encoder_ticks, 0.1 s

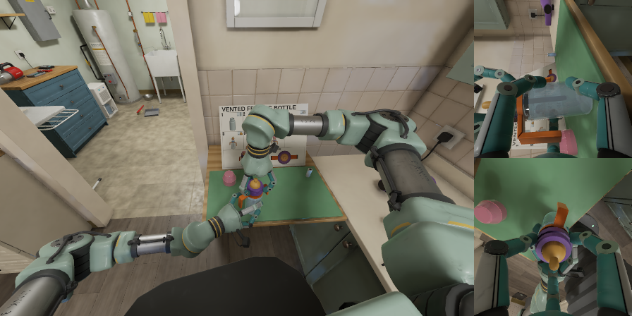R joints 91 40 -89 115 -124 111 38, 441 -167 148, -1 1 -100, -100 -3 1, 54, tips 0 -36 146, 32 19 146, -27 16 146. L joints 55 21 -101 108 -35 -29 135, 420 -172 72, 36 -93 -13, -51 -8 -86, 58, tips 0 31 144, 23 -8 144, -49 -27 146. Torso joints 406. Base. Camera 108 -22 594, 73 -19 -66, -25 -97 0
3080,2505,1037,3361,635,3308,2479,54,0,-36,146,32,19,146,-27,16,146,2674,2284,904,3276,1646,1724,3579,58,0,31,144,23,-8,144,-49,-27,146,406,0,0,2048

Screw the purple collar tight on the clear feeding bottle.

3032,2500,1103,3353,585,3374,2838,39,0,-15,139,8,1,135,-6,4,136,2674,2284,905,3275,1645,1724,3580,43,0,26,143,12,-10,141,-30,-16,144,406,0,0,2048
